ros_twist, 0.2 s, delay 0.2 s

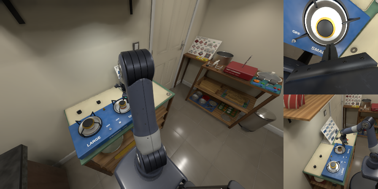R 459 -142 145, 0 0 -100, 71 -70 0, 4. Base. Camera 3 100 729, 54 -46 -71, -64 -76 0

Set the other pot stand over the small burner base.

twist: {linear: {x: 0.004, y: -0.002, z: -0.022}, angular: {x: 0.00, y: 0.00, z: 0.00}}
gripper: {position: 0.000}
cmd_vel: {linear: {x: 0.000, y: 0.000}, angular: {z: 0.00}}
